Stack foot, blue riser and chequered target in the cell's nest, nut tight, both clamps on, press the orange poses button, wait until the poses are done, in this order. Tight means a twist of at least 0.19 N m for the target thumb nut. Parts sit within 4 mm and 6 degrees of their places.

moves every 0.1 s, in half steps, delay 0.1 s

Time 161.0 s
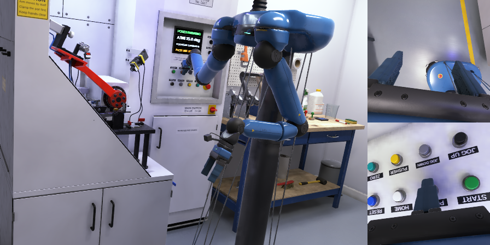C512 R506551900471565571407500463000e537544786 L540628583462590481482512598094e635573628

R495498509502500500500
R495498509
hold
hold
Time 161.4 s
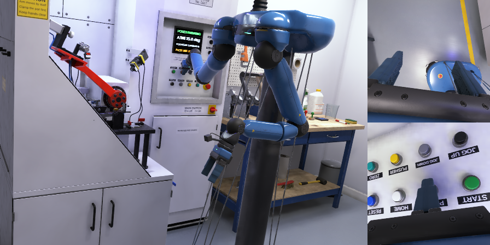C512 R506551900472565571407500463000e537544786 L540628583462590482482512598094e635573628

R508498489
R521500466502500500540
R528508443500500500540
R530516427500500500540
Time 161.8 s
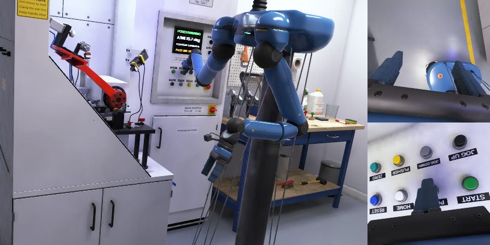C512 R509551895472565571407500463000e539552782 L539628584462590481482512598094e635573628

R526526413502500500540
R520538402500500502540
R515548397500500502540
R515550397500500500540
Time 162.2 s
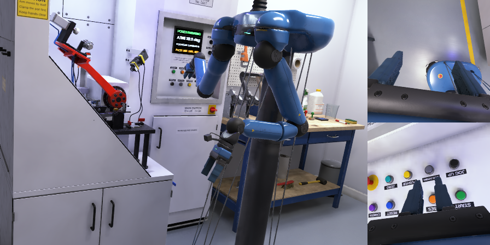C512 R514558875471564572407500463039e542569767 L540628583462590481482512598094e635573628

R514548401500500500540
R512544405500500500533
R511540413
R509532426
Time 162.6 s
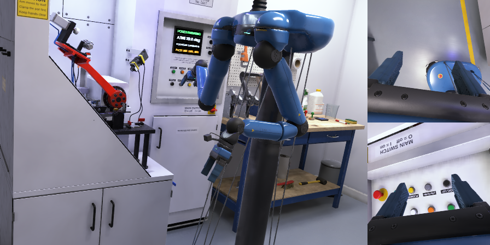C512 R517568854472563572407500463094e545582748 L539628583462590481482512598094e635573628

R507526440
R507522452
R504512473
hold
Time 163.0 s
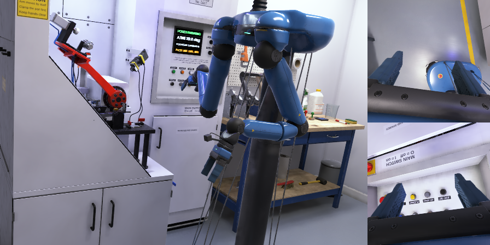C512 R519573842471563572407500463094e547586739 L540628583462590481482512598094e635573628

hold
hold
hold
hold
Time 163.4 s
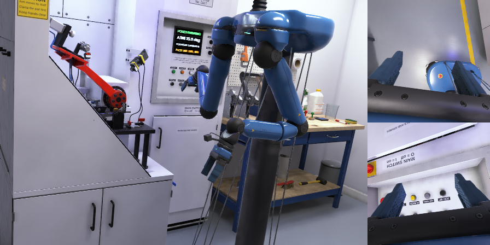C512 R519573842471563572407500463094e547586739 L540628583462590481482512598094e635573628

hold
hold
hold
hold
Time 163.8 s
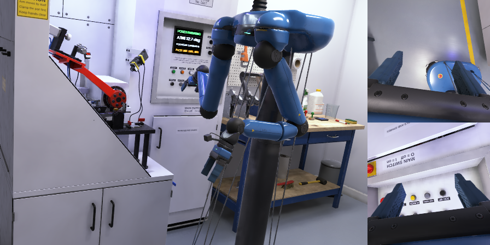C512 R519573842471563572407500463094e547586739 L540628583462590481482512598094e635573628

hold
hold
hold
hold
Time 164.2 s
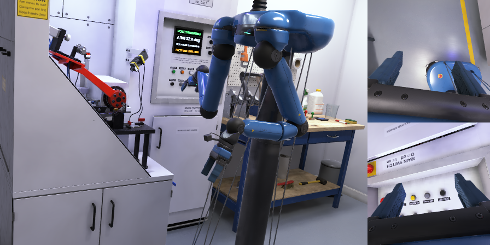C512 R519573842471563572407500463094e547586739 L540628583462590481482512598094e635573628

hold
hold
hold
hold
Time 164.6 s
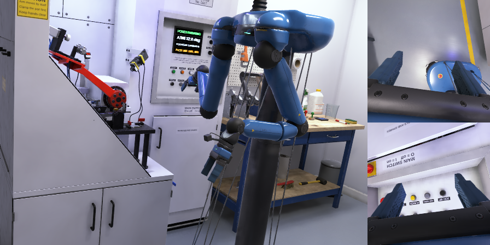C512 R519573842471563572407500463094e547586739 L540628583462590481482512598094e635573628

hold
hold
hold
hold
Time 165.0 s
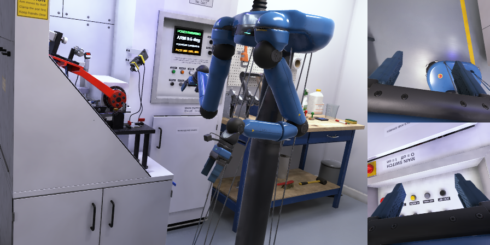C512 R519573842471563572407500463094e547586739 L540628583462590481482512598094e635573628

hold
hold
hold
hold
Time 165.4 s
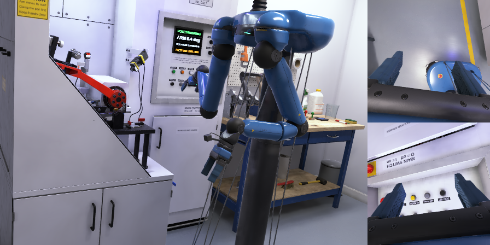C512 R519573842471563572407500463094e547586739 L540628583462590481482512598094e635573628

hold
hold
hold
hold
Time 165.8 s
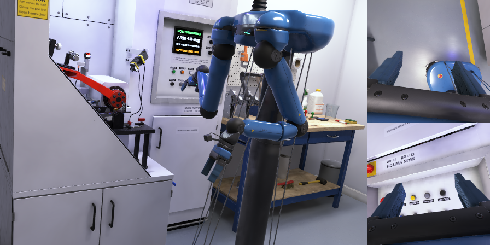C512 R519573842471563572407500463094e547586739 L540628583462590481482512598094e635573628

hold
hold
hold
hold
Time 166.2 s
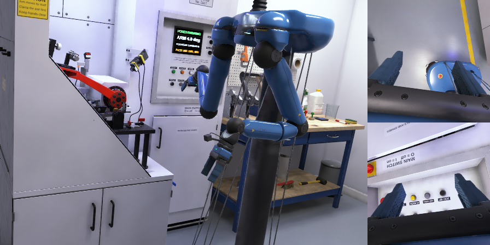C512 R519573842471563572407500463094e547586739 L540628583462590481482512598094e635573628

hold
hold
hold
hold
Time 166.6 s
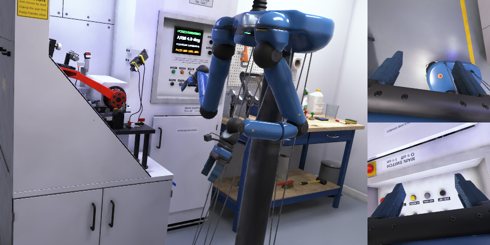C512 R519573842471563572407500463094e547586739 L540628583462590481482512598094e635573628

hold
hold
hold
hold
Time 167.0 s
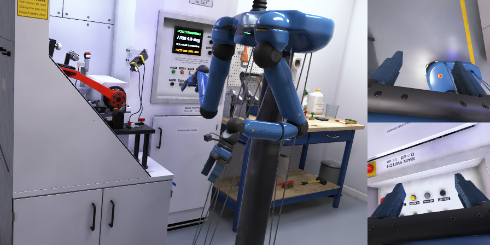C512 R519573842471563572407500463094e547586739 L540628583462590481482512598094e635573628

hold
hold
hold
hold
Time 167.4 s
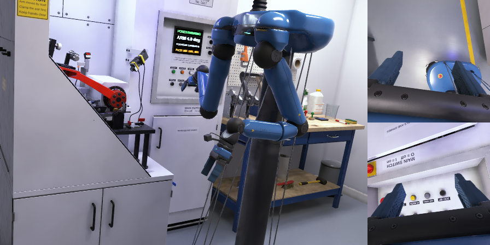C512 R519573842471563572407500463094e547586739 L540628583462590481482512598094e635573628

hold
hold
hold
hold
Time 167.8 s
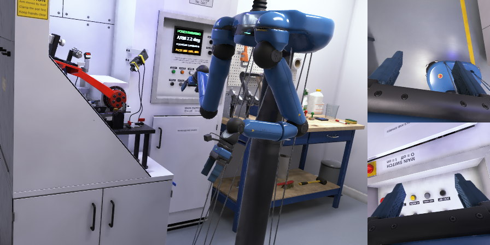C512 R519573842471563572407500463094e547586739 L540628583462590481482512598094e635573628

hold
hold
hold
hold
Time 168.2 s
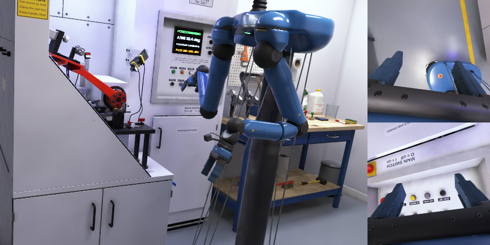C512 R519573842471563572407500463094e547586739 L540628583462590481482512598094e635573628

hold
hold
hold
hold
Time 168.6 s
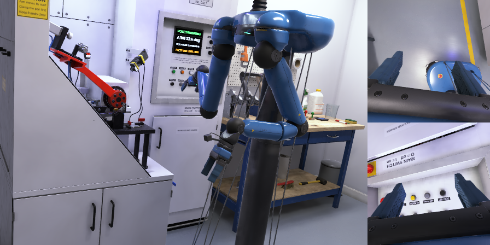C512 R519573842471563572407500463094e547586739 L540628583462590481482512598094e635573628

hold
hold
hold
hold
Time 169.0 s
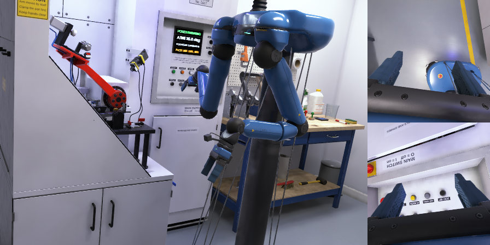C512 R519573842471563572407500463094e547586739 L540628583462590481482512598094e635573628

hold
hold
hold
hold
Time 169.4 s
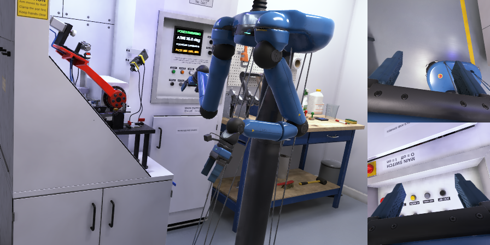C512 R519573842471563572407500463094e547586739 L540628583462590481482512598094e635573628

hold
hold
hold
hold
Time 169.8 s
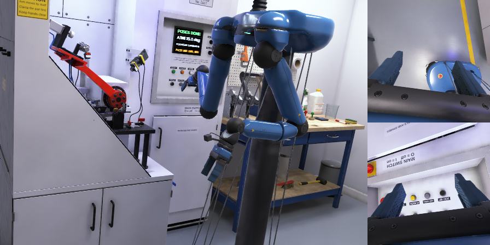C512 R519573842471563572407500463094e547586739 L540628583462590481482512598094e635573628

hold
hold
hold
hold
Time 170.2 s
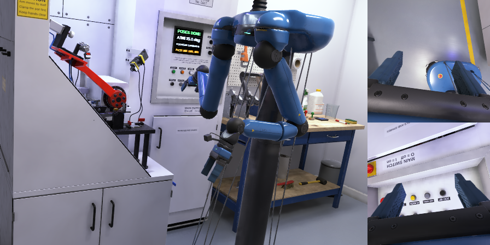C512 R519573842471563572407500463094e547586739 L540628583462590481482512598094e635573628

hold
hold
hold
hold
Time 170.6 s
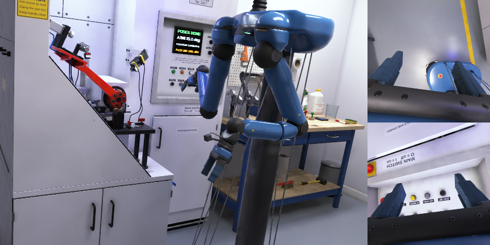C512 R519573842471563572407500463094e547586739 L540628583462590481482512598094e635573628

hold
hold
hold
hold
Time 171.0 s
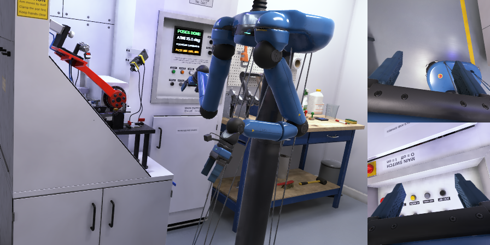C512 R519573842471563572407500463094e547586739 L540628583462590481482512598094e635573628

done
